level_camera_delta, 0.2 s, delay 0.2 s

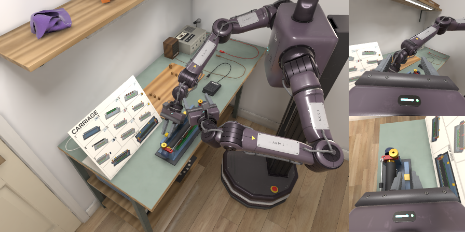R -89 945 733, -36 76 -55, -84 0 55, 25. L 48 696 708, -23 9 97, 97 0 23, 80. Base. Camera 1032, -4 75 67, 100 5 0

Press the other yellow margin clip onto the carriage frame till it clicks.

R514449523500500500500 L500500500 B500500500
